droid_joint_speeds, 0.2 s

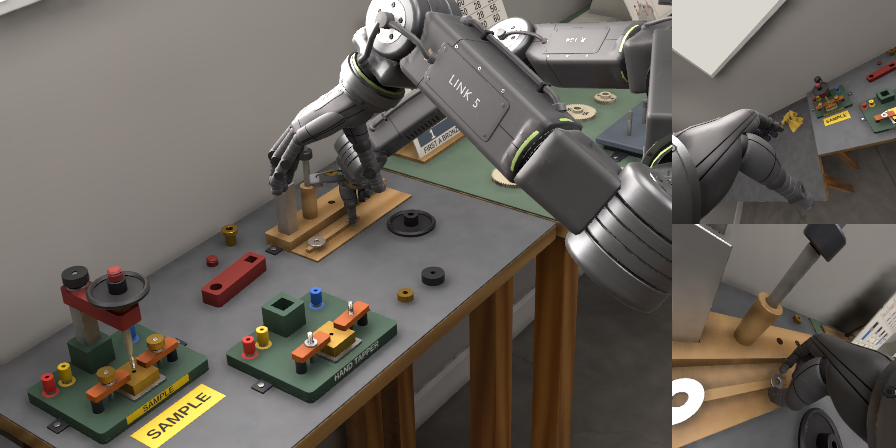R joints 79 35 -115 58 56 -66 111, 627 -384 23, 1 -3 -100, 39 -92 4, 13, tips 13 22 104, 13 58 105, 5 37 62, -9 34 55, -18 33 49. L joints 164 68 -129 113 101 -81 40, 441 310 472, 0 0 -100, -100 0 0, 81, tips 13 10 103, 18 -89 104, 3 -90 105, -11 -90 102, -24 -88 86. Torso joints 799. Base. Camera 135 1287 1010, 26 -83 -50, -96 -26 -7

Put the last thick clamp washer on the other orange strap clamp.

[-0.01, -0.01, 0.01, -0.02, 0.00, 0.00, 0.00, 0.82, 0.000, 0.000, 0.000, 0.000, 0.000, 0.000, 0.000, 0.000, 0.000, 0.000, 0.001, 0.005, -0.001, 0.000, 0.006, 0.00, 0.00, 0.00, 0.00, 0.00, 0.00, 0.00, 0.00, 0.000, 0.000, 0.000, 0.000, 0.000, 0.000, 0.000, 0.000, 0.000, 0.000, 0.000, 0.000, 0.000, 0.000, 0.000, 0.000, 0.000, 0.000, 0.00]
